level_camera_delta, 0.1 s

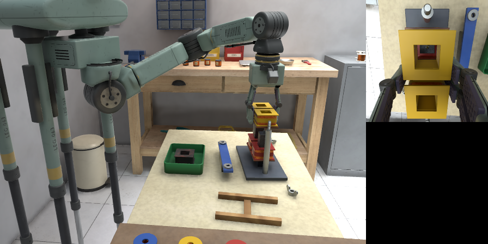R 223 278 826, 0 100 0, -100 0 3, 57. Base. Camera 429, 0 33 94, 100 1 0

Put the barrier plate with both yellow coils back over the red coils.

R499510500500500500494 B500500500
